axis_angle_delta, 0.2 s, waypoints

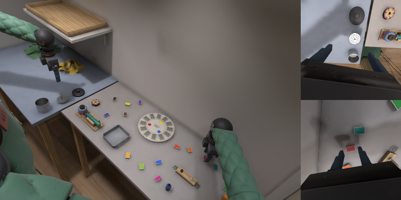R 823 -296 39, 0 0 -100, -74 -68 0, 43. L 398 502 184, 0 0 -100, 0 -100 0, 110. Camera 209 -487 853, 51 54 -67, 78 -61 10

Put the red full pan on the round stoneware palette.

right position: 0.1 0.0 -1.2
left position: 0.0 0.0 0.0; rotation: 0.69 -0.72 -0.06 0.1
